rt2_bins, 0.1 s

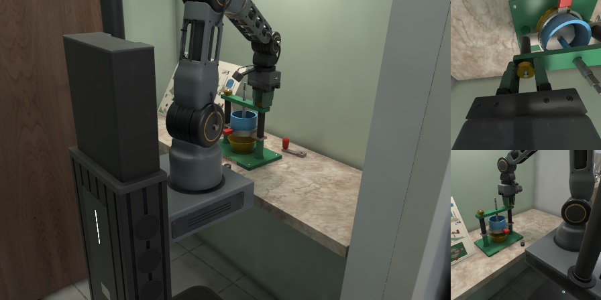R 399 93 213, 0 0 -100, -2 100 0, 29. Base. Camera -517 -776 591, 60 69 -40, 76 -65 2

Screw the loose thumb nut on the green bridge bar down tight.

0 128 128 128 128 128 85 255 128 128 128
